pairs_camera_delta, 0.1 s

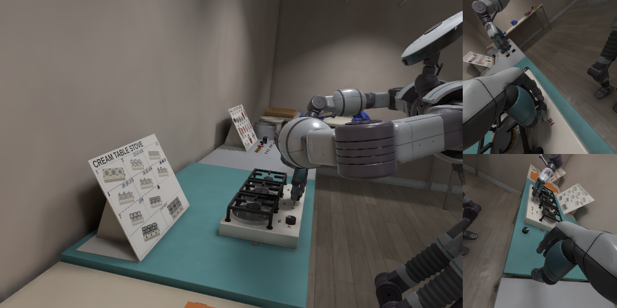R 374 -14 1800, -8 97 25, -55 16 -82, 41, tips 21 27 153, 30 89 155, 6 89 154. L 239 148 1323, -7 97 24, -41 18 -89, 24, tips 22 -37 152, 30 -81 154, 5 -80 154. Base. Camera 532, 8 -97 -24

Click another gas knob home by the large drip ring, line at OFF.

R: position x=+0 y=+0 z=+0 thumb thumb_x=+0 thumb_y=+0 thumb_z=+0 index index_x=+0 index_y=+1 index_z=-1 middle middle_x=+0 middle_y=+0 middle_z=+0 | L: position x=+0 y=+4 z=-2 rotation rx=+0.1 ry=+0.4 rz=-0.1 grip=-15 thumb thumb_x=+3 thumb_y=-28 thumb_z=-10 index index_x=-1 index_y=+20 index_z=-6 middle middle_x=+1 middle_y=+11 middle_z=-4 | base forward=+0 left=+0 turn_left=+0.0
